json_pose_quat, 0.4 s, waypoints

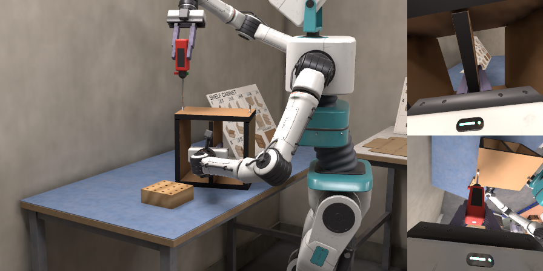R 509 5 445, 0 51 -86, -100 1 1, 42. L 391 -28 127, 0 -100 0, -100 0 0, 18. Base. Camera -29 2007 605, 22 -95 -21, -97 -22 0
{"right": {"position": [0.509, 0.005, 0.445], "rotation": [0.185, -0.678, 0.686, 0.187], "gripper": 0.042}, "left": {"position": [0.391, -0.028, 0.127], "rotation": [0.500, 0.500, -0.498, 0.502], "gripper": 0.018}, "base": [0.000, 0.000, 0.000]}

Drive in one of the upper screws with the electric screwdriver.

{"right": {"position": [0.509, 0.005, 0.433], "rotation": [0.183, -0.678, 0.687, 0.186], "gripper": 0.032}, "left": {"position": [0.392, -0.028, 0.127], "rotation": [0.499, 0.500, -0.498, 0.503], "gripper": 0.000}}
